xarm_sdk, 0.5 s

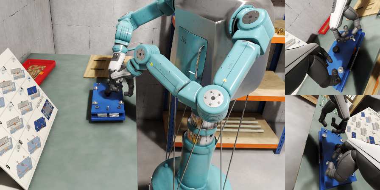R 396 -114 73, -8 11 -99, 80 61 0, 4, tips 17 33 106, 18 60 108, 6 44 74. L 436 6 93, 0 0 -100, -65 76 0, 13, tips 17 -27 107, 17 -67 108, 6 -44 74. Base. Camera 799 901 635, -40 -78 -49, -90 43 5
right.set_servo_cartesian([396.1, -114.3, 72.7, -179.9, -7.8, 127.3])
right.set_gripper_position(36)
right.move_thumb(17.1, 32.7, 106.4)
right.move_index(18.3, 59.6, 108.1)
right.move_middle(6.4, 43.8, 74.2)
left.set_servo_cartesian([435.7, 6.3, 93.5, -180.0, 0.1, -139.4])
left.set_gripper_position(113)
left.move_thumb(16.9, -27.5, 106.6)
left.move_index(17.3, -66.8, 107.6)
left.move_middle(6.2, -43.6, 74.1)
base.move(0.0, 0.0, 0.0)

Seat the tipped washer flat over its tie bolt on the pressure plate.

right.set_servo_cartesian([403.7, -120.3, 78.5, -180.2, -3.5, 129.0])
right.set_gripper_position(165)
right.move_thumb(17.1, 23.7, 106.4)
right.move_index(17.0, 70.9, 107.7)
right.move_middle(6.3, 43.3, 73.9)
left.set_gripper_position(111)
left.move_thumb(17.0, -27.4, 106.7)
left.move_index(17.0, -66.9, 107.6)
left.move_middle(5.9, -43.8, 73.4)
base.move(0.0, 0.1, 0.0)
